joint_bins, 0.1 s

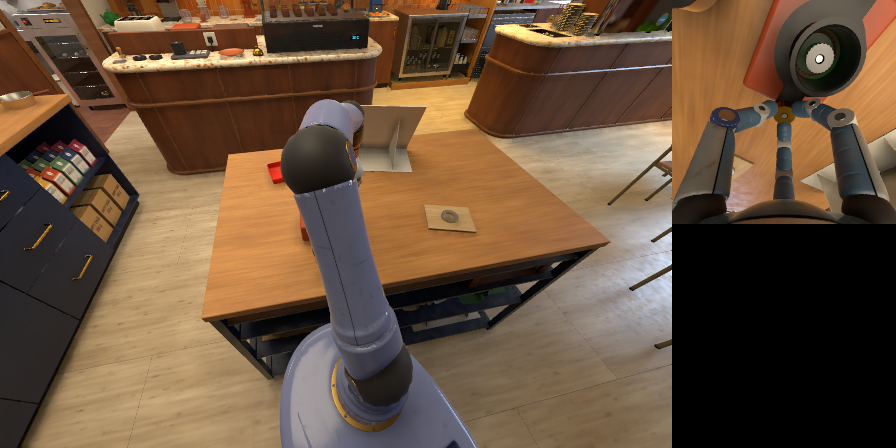R joints -6 30 -45 90 22 70 -19, 493 -209 130, 0 0 -100, 92 -40 0, 18, tips 0 -17 146, 14 10 146, -14 9 145. Torso joints 462. Base. Head -30 48. Camera 8 111 645, 58 -34 -74, -50 -86 0

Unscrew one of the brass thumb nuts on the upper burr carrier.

127 128 127 128 128 128 132 6 128 122 132 135 133 134 122 133 134 128 128 128 128 128 128
